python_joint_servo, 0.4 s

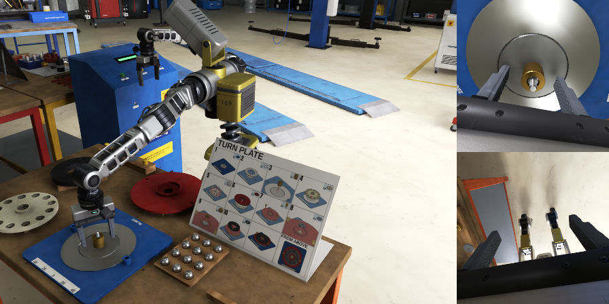R joints 111 17 -87 92 -69 98 -103, 403 -19 257, 0 0 -100, 0 -100 0, 110. L joints 75 112 -112 42 -58 72 -110, 0 778 40, 0 0 -100, 54 84 0, 72. Torso joints 417. Base. Camera -758 1421 793, 41 -80 -45, -89 -46 1
right.servo_j([1.944, 0.302, -1.521, 1.608, -1.206, 1.712, -1.801])
right.gripper.move(0.110)
left.servo_j([1.312, 1.963, -1.951, 0.726, -1.020, 1.255, -1.914])
left.gripper.move(0.072)
torso.move(0.417)
base.move(0.000, 0.000, 0.000)

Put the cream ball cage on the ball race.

left.servo_j([1.196, 2.004, -1.786, 0.771, -1.049, 1.313, -1.878])
base.move(0.000, 0.000, 0.001)
